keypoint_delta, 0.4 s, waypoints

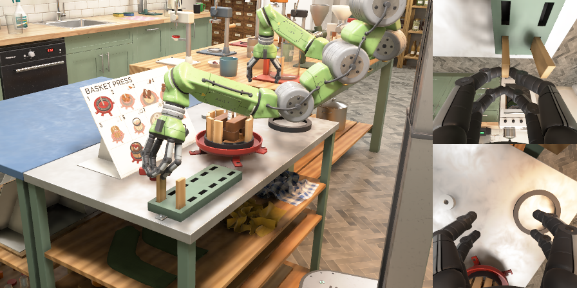R 201 437 1919, 1 98 19, 99 1 -10, 89, tips 19 -52 147, 18 53 147, -18 53 147, -18 -52 147. L -143 516 1139, -24 89 -39, 84 0 -54, 6, tips 18 11 146, 18 -11 146, -18 -6 146, -18 4 147. Base. Camera 630, 1 36 93, 100 -2 0

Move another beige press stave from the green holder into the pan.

R500500500500500500500500500t500500500i500500500m500500500r500500500 L501474501494500502505500496t500484493i500522488m500524486r500475485 B500500500
